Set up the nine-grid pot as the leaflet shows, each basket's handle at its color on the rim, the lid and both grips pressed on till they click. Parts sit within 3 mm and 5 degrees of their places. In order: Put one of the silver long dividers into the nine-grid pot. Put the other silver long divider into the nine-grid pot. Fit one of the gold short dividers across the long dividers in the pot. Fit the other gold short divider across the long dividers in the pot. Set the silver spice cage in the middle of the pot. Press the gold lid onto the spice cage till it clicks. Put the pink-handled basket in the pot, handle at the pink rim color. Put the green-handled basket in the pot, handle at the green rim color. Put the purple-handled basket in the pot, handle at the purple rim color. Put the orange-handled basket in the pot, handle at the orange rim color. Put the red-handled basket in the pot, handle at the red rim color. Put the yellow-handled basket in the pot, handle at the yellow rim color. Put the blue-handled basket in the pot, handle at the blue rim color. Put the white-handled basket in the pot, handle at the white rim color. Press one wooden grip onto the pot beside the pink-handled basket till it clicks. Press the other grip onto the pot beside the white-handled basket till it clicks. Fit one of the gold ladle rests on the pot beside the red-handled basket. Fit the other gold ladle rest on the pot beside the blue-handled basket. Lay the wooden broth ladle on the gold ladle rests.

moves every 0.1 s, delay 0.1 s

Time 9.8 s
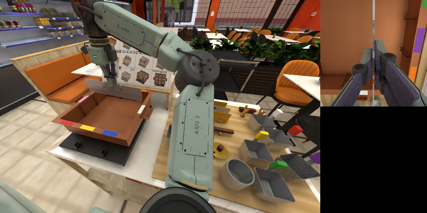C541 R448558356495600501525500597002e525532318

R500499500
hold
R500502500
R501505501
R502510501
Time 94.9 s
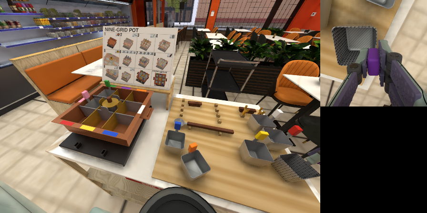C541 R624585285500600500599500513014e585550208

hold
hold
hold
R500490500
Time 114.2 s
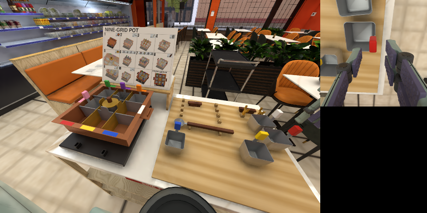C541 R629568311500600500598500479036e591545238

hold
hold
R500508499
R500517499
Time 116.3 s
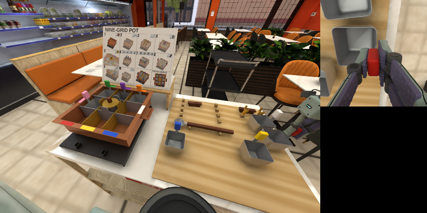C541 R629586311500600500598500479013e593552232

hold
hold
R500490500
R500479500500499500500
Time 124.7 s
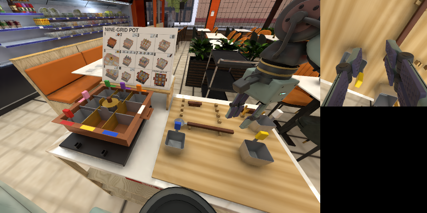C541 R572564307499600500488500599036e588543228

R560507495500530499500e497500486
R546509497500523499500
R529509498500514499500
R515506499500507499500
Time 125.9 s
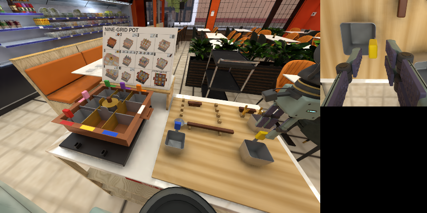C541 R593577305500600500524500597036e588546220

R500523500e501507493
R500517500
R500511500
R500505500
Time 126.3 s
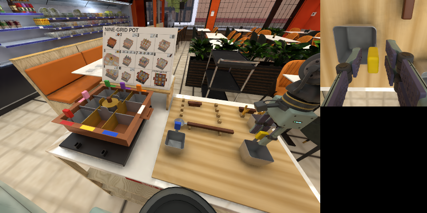C541 R593585305500600500524500597036e588548218

hold
hold
R500500500501500500464
hold
R500500500500500500500
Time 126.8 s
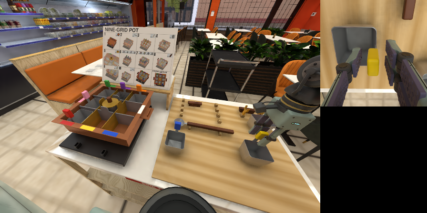C541 R593586305500600500524500597034e588549218

hold
hold
hold
hold
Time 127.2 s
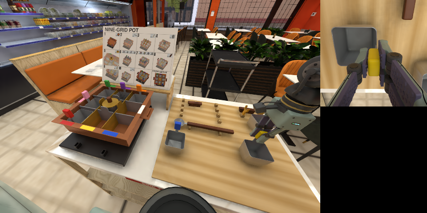C541 R593586305500600500524500597014e588549218

hold
hold
hold
R500490500
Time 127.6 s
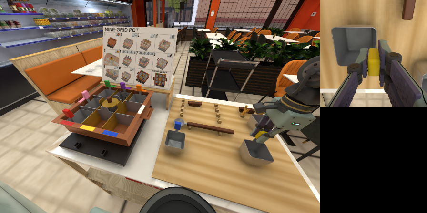C541 R593586305500600500524500597013e588549218

R498480500500499500500
R489475499500494500500
R477474499499487500500
R460476499499477500500
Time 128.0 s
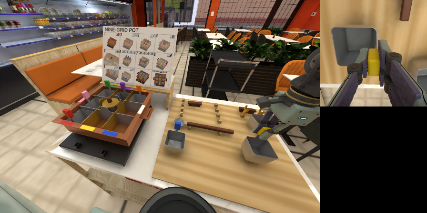C541 R590577305500600500518500598013e587545220

R446479499499469500500
R440482499499466500500e501494514
R439483499499465501500e502493520
R437484499499464501500e503493526
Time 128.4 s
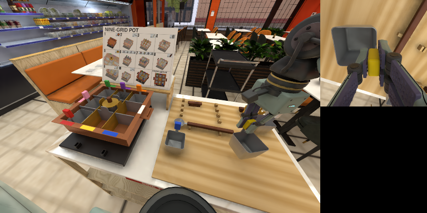C541 R567568304501600500472501596013e587542226

R437485499498465502500e502492532
R437485498498464502500e500490538
R437485499499464502500e497488542
R437486499499465502500e493486546
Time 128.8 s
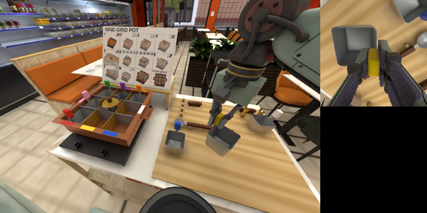C541 R539561304501600498427502568013e587537241

R437487500498465502500e488485551
R436488501499464502500e483484555
R436490502499465502500e478483556
R437491504499464502500e472484556
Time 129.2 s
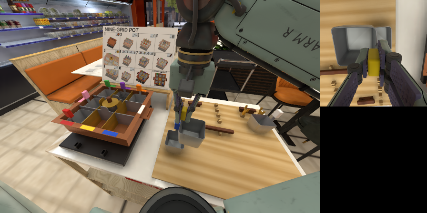C541 R512555304501600497402501521013e580530265

R437492505500464503500e466486556
R435493505500463503500e460492562
R435493505499463503500e453498566
R435494505499464503500e446502563
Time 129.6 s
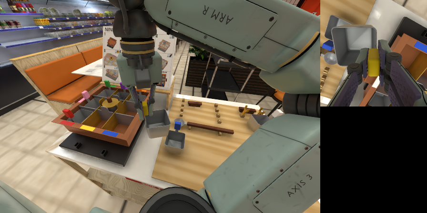C541 R484552306500600496406499466013e562526291

R436496504499464503500e443504553
R436497507500464503500
R437498511501464503500
R441502518503465502500e435518540
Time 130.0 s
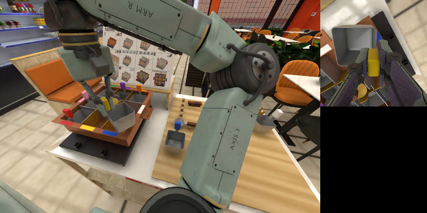C541 R456550308500600494438496422013e535527311

R449508522505469502500e443522532
R463514518504478501500
R482516511503489500500
R493511506
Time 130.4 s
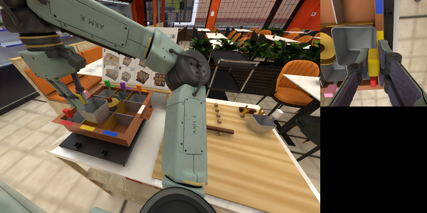C541 R438554315501600499473499404013e518534321

hold
R500501501500500500500
hold
R500502500
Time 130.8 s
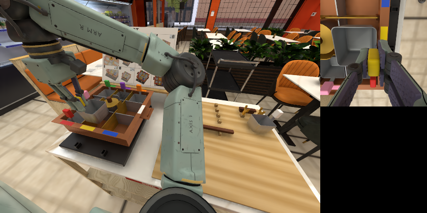C541 R437556316500600500475500403013e517534321

R500510500
R500520500
R500529501
R500534501
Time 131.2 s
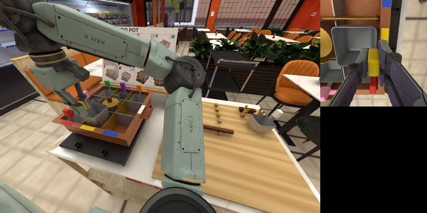C541 R437564316501600500475500403013e519538323

R500528500
R500521500
R500512500
R500508500500500500511
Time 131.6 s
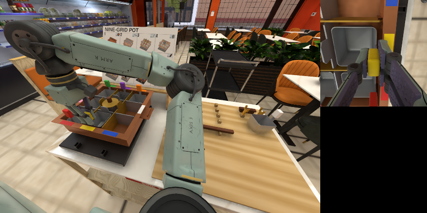C541 R437574316500600500475500403013e521543325

R500504500
hold
hold
hold
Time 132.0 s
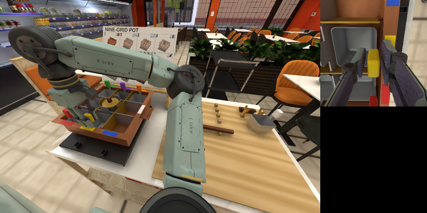C541 R437575316500600500475500403024e521544326

hold
R500491500
R500481500
R501474499500502500500
R504471499500506500512e500482491
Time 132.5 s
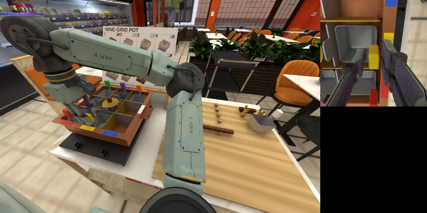C541 R437568316500600500474500404024e520541324

R512473500500517500500e511479487
R520479500500528500500e521480484
R526488499500534500500e529484483
R530495499499536500500e533489483
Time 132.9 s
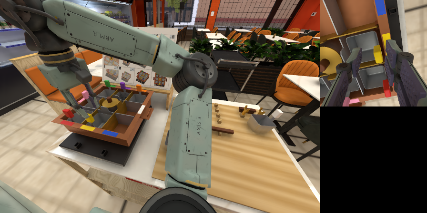C541 R445559316500600500441500420036e528532318

R532499500499536500500e532500489
R533501501500536500500e532503489
R534503501500536499500e535497482
R534503500500536499500e535494477
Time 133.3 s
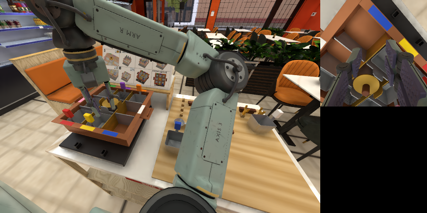C541 R459559316500600500407500463036e543531311

R534503499500536499500e531503484
R535503500499537500500e531505483
R534503501499536500500
R533503500500536499500
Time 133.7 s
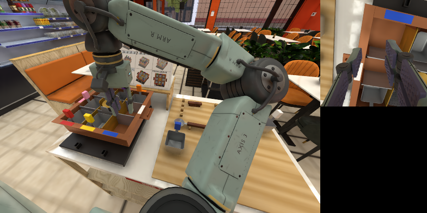C541 R474561316499600500402499518036e558532302

R534503500500537499500e527501473
R534503500500536500500e526507477
R535504501499537500500e525504472
R534504500499536499500
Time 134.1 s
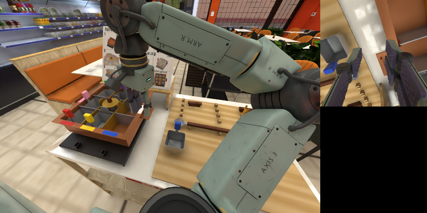C541 R490562316499600500426500568036e570533289

R533504500500536499500
R534504500500537500500
R534503500500536500500e517502468
R534504500500536499500e516507474
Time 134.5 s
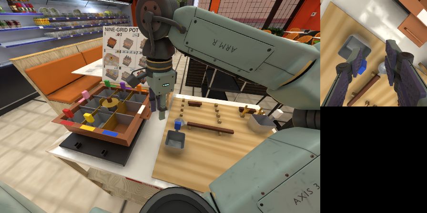C541 R504564316499600500473500596036e578533273

R533505500500535499500
R530506500500531500500
R523507500500524500500
R514509501500515500500
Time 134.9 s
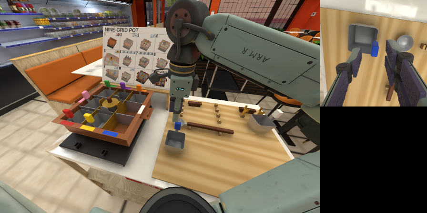C541 R517567316499600500519500598036e583534261

R506506501500507499500
R502502500500502499500
hold
hold
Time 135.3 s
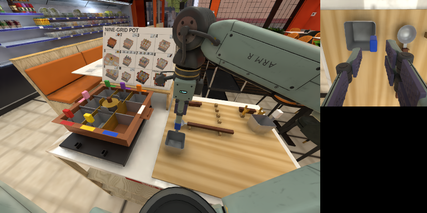C541 R519568316500600500526500597036e584534259

R499508500
R499517500
R500524500
R501526500
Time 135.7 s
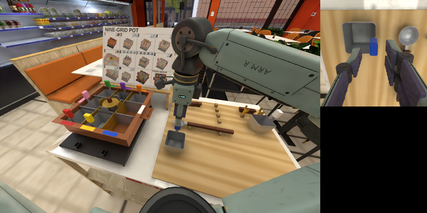C541 R519575316500600500526500597036e585536259

R500525500
R500522500
R500517500
R500511500
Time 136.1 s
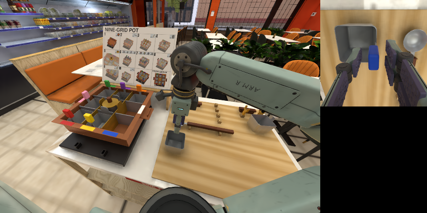C541 R519584316500600500526500597036e587540260

R500505500
hold
hold
R500500500500500500464
hold
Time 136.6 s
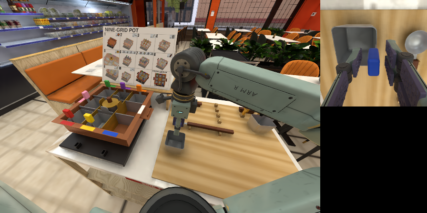C541 R519586316500600500526500597036e588541260

hold
hold
hold
hold
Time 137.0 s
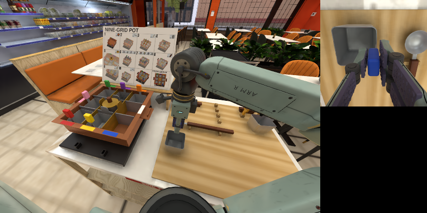C541 R519586316500600500526500597014e587541260

hold
hold
hold
hold
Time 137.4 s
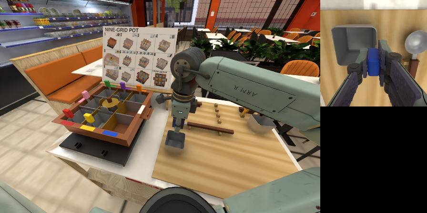C541 R519586316500600500526500597013e588541260

R500490500
R499479500500499500500
R494474499500491500500
R489474499500482500500
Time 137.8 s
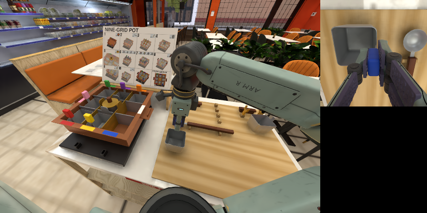C541 R519580316500600500523500597013e586539261

R483478499500473500500e493498523
R478480498500465500500e492501530
R476482497500462500500e489503535
R476483497499462500500
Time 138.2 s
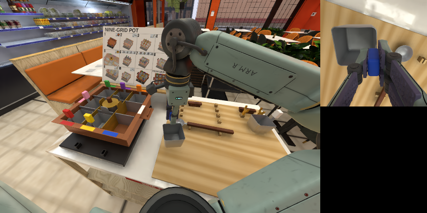C541 R510570315500600501479499598013e583539273

R476484497499463500500
R476484497500462500500
R476484497500461499500
R476484498500462499500e478501533
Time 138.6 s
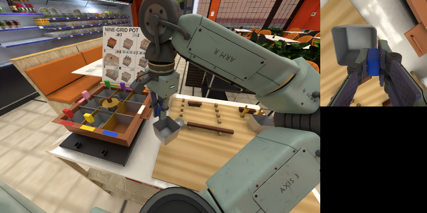C541 R500563314500600500428500570013e575541289

R476485497500462500500e477495526
R476485497500463500500e479489517
R476486497500462500500e478486513
R475488497500462499500e478487512
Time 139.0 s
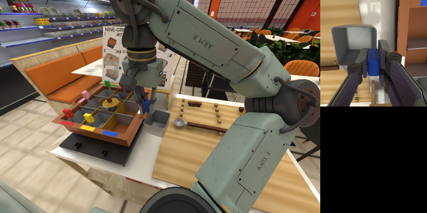C541 R489556313501600501402501519013e565537299

R475489498500462500500e477489513
R474490498500462500500e477491514
R473493498500462500500e476493515
R472495499500462500500e475496516
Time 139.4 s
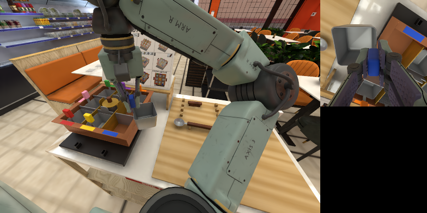C541 R478551312501600501408502462013e555533305

R472498499500462501500e474499517
R473500498500462501500e475502517
R475504497500463500500e476505518
R477508498499466500500e477507517
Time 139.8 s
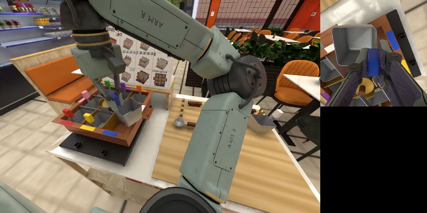C541 R466551311500600501444501417013e543533312

R483512498499475500500e485510514
R490514499499484501500
R496509500500492501500
hold
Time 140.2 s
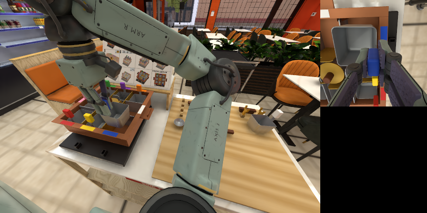C541 R459556310500600500474500403013e539538317

hold
hold
R500510500
R500521500
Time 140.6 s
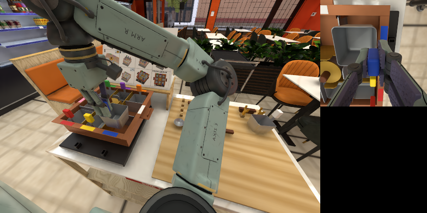C541 R459557310500600500475500403013e539539318

R500529500
R500533500
R500529500e507512503
R501520500
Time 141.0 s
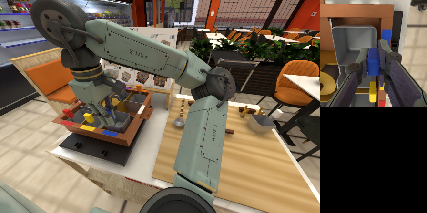C541 R459570310500600500475500403013e542545320

R500513500
R500508500500500500511
R500504500
hold
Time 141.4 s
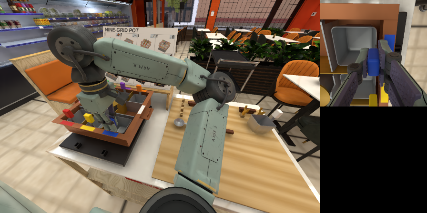C541 R459575310500600500475500403015e543547320

hold
hold
hold
R500490500
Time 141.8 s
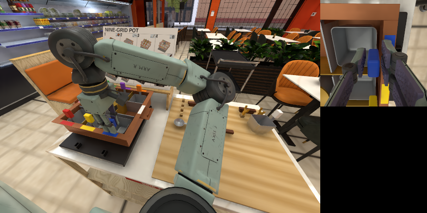C541 R459575310500600500475500403024e543547321

R500479500500501500500
R503471499500503500500
R508469500500506500512
R522474501499518500500e518483481
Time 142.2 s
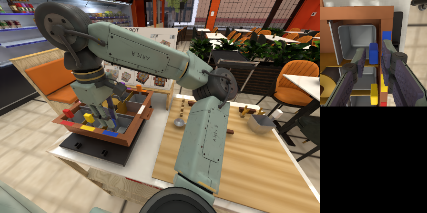C541 R461564310500600500470500404025e542542318

R537481502499531500500e536485471
R544489503500536500500e543490466
R548495504500539499500e545494462
R549499505499539499500e543498460
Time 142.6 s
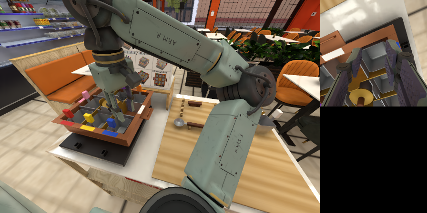C541 R479558312499600500427500432036e560537304

R550500506499538500500e540500458
R551501507500538499500e537501456
R551501508500538499500e531502455
R551502508500538499500e527502454
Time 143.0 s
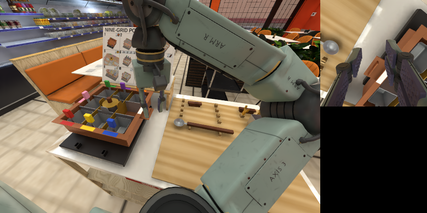C541 R501558315499600500401499483036e576538285

R553502508500539499500e523502454
R551502508500538499500e518501456
R550503507500538499500e513499459
R550503507500538499500e510498460
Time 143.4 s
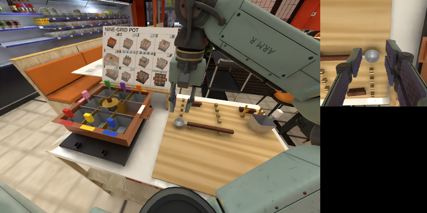C541 R524559318500600500409500542036e585539265

R551502507500539499500e506497463
R551502508500539499500e503496466
R550502508500537500500e500495471
R550503508500537500500
